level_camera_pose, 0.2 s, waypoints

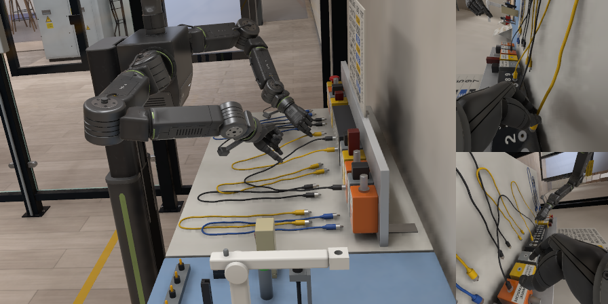R 81 550 1299, 64 76 -4, 11 -3 99, 20, tips 13 17 105, 13 62 106, 5 37 62, -8 34 55, -18 32 50. L 220 673 1754, 64 76 4, -10 3 99, 0, tips 13 -31 105, 14 -44 106, 5 -37 56, -8 -33 51, -18 -33 45. Base. Camera 721, -4 38 93, 100 10 0
R520637575564576496511497599020t500500500i500500500m500500500r500500500l500500500 L555668688564576504490503599000t500500500i500500500m500500500r500500500l500500500 B500500500

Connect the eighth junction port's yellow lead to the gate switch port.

R520638575564577496510497599020t500499500 L557664711565576498499503600000t501488496i501511496r500499499 B500501500
